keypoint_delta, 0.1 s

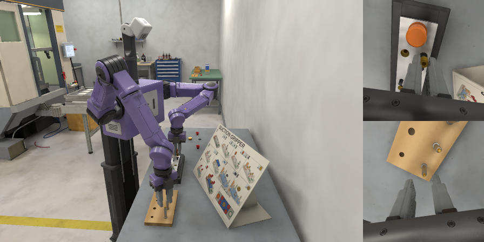R -76 587 738, 0 100 0, 83 0 55, 29. L -34 599 1155, 0 100 1, 99 0 -10, 13. Base. Camera 689, -1 34 94, 100 2 0

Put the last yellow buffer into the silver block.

R500500500 L499508500488501501512501499 B500500500
